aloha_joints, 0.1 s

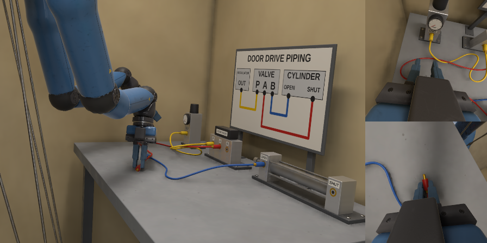R joints -49 25 68 -4 -109 166, 384 115 19, -13 -24 -96, -88 47 0, 14. L joints 37 12 98 26 -75 -37, 572 469 128, 69 -1 -73, -2 -100 -1, 30. Torso joints 780. Base. Camera -22 -1037 321, 43 89 -13, 90 -42 7
[0.645, 0.212, 1.706, 0.448, -1.303, -0.647, 0.32, -0.859, 0.443, 1.184, -0.066, -1.898, 2.902, 0.15, 0.780, 0.000, 0.000, 0.000]

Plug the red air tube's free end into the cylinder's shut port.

[0.645, 0.211, 1.708, 0.447, -1.304, -0.646, 0.32, -0.861, 0.421, 1.241, -0.071, -1.904, 2.890, 0.00, 0.780, 0.000, 0.000, 0.000]
